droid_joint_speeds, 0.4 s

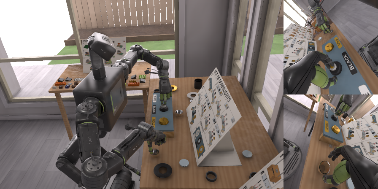R joints 79 62 -90 134 84 -51 -7, 316 -115 881, -1 -1 -100, 22 98 -1, 54, tips 15 12 125, 24 81 125, 6 82 126, -10 40 66, -21 39 59. L joints 83 92 -85 136 110 -57 -37, 290 246 926, 1 0 -100, -29 96 0, 31, tips 15 -23 124, 24 -70 125, 6 -70 125, -10 -40 66, -21 -39 60. Torso joints 369. Base. Camera 567 -977 1752, -27 81 -52, 96 27 -8

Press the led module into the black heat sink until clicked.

[0.00, 0.00, 0.00, 0.00, 0.00, 0.00, 0.00, 0.43, 0.000, 0.000, 0.000, 0.000, 0.000, 0.000, 0.000, 0.000, 0.000, 0.000, 0.000, 0.000, 0.000, 0.000, 0.000, -0.06, -0.01, -0.04, -0.01, -0.06, 0.07, -0.03, 0.66, 0.000, 0.000, 0.000, 0.000, -0.003, -0.001, 0.000, -0.002, 0.001, 0.000, 0.000, 0.000, 0.000, 0.000, 0.000, 0.000, 0.000, 0.000, 0.000]
